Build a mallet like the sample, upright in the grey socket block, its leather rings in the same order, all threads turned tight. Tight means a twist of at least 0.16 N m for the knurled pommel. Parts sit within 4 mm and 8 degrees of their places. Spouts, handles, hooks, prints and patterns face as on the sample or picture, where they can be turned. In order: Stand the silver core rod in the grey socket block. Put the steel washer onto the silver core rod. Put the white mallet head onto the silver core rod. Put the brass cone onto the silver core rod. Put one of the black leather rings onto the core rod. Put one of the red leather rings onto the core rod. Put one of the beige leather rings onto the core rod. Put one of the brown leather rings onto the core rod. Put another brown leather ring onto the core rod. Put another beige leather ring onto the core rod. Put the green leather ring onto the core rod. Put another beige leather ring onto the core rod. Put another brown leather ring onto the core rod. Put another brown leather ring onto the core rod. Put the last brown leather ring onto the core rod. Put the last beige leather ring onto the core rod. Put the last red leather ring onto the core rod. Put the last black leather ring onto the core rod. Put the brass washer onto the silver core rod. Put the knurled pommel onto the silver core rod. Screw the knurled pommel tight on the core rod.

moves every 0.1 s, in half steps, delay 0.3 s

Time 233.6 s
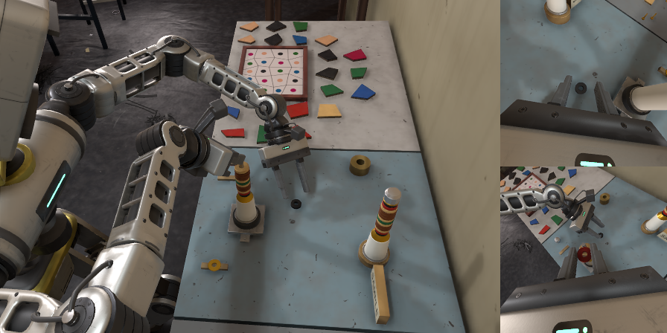C548 R488650394545571554577500436025e455613292 L521700406524571434406500466043e448648481

R504506505
R502512501
hold
hold
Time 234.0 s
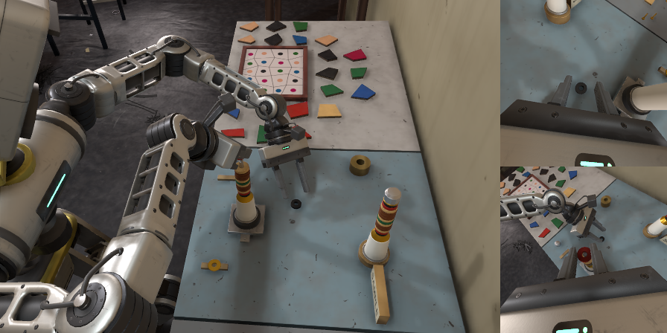C548 R491651398545571554577500436025e456614297 L521700406524571434406500466043e448648481

hold
R501508503493500505500 L500504500
R503514504487500511500 L501512498
R503518504488500510500 L502522496
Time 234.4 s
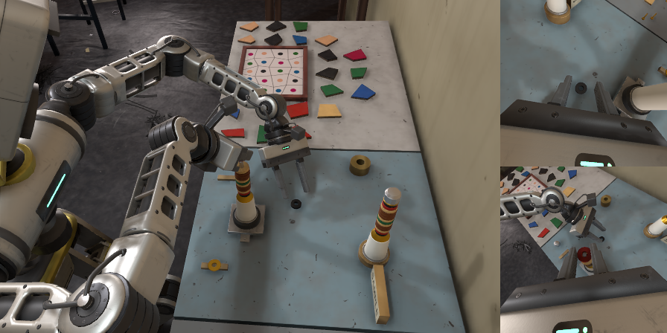C548 R492652398545571554577500436025e457615297 L521700406524571434406500466043e448648481

R504518502e501496512 L503528495
R502520501501500498500 L503528495
R499518497507500495500 L502524496
R498516495511500492500 L501516498
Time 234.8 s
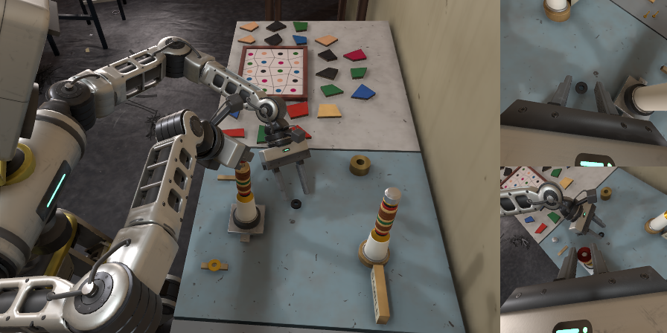C548 R492655399541577549577500436025e457614301 L521703405524571433406500466043e449649480

R497512496511500492500 L499510497
R498508499 L501506498
hold
hold
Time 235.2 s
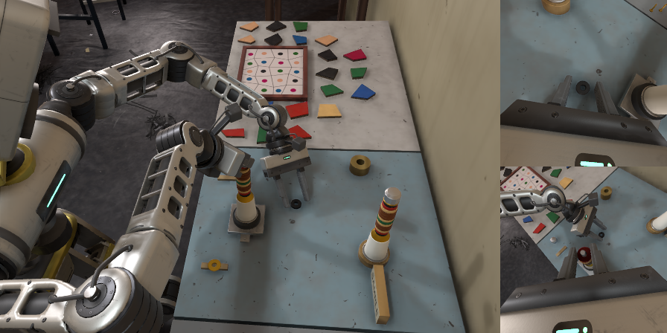C548 R492659398544573552577500436025e457616298 L521708405524571433406500466043e449651479

R500500500500500500500
R500500500500500500520 L500500500500500500460
L500500500500500500460
L500500500500500500469
R500500500
